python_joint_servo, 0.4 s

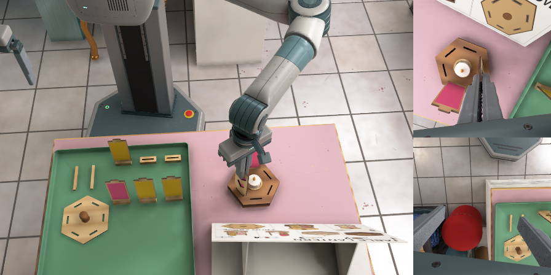R joints 116 39 -89 115 -65 97 -103, 495 -167 1148, 0 0 -100, 0 100 0, 128. L joints 106 61 -108 91 -83 86 69, 616 465 977, 0 0 -100, 65 -76 0, 3. Torso joints 687. Base. Camera 1227 446 2055, -55 -7 -83, -11 99 -1
right.servo_j([2.017, 0.687, -1.555, 2.005, -1.132, 1.692, -1.794])
right.gripper.move(0.128)
left.servo_j([1.847, 1.059, -1.880, 1.589, -1.443, 1.498, 1.208])
left.gripper.move(0.003)
torso.move(0.687)
base.move(0.000, 0.000, 0.000)

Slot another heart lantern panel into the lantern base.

left.servo_j([1.840, 1.058, -1.881, 1.593, -1.446, 1.491, 1.213])
left.gripper.move(0.000)
